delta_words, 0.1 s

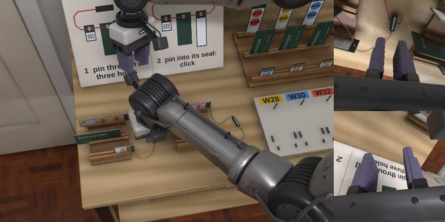R -65 756 523, 0 92 -38, -66 -29 -70, 40. L -20 822 373, -3 100 5, 95 2 33, 16. Base. Camera 884, 1 89 46, 100 -2 0

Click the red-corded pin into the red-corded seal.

R right 2 up 7 near 2 tipright 2 L left 2 up 12 near 7 tipaway 8 cw 3 tipleft 4
